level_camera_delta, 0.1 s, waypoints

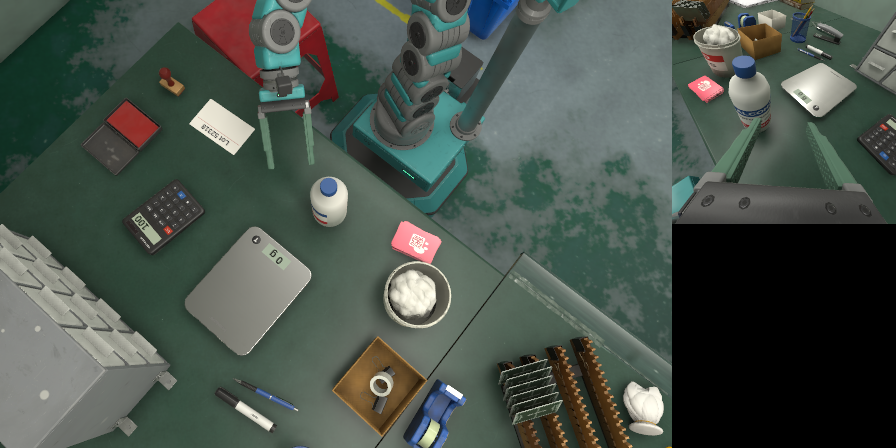R -87 936 359, 9 61 -79, -99 -1 -12, 66. Camera 1060, 0 97 24, 100 0 0

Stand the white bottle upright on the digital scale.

R523489502500493499514
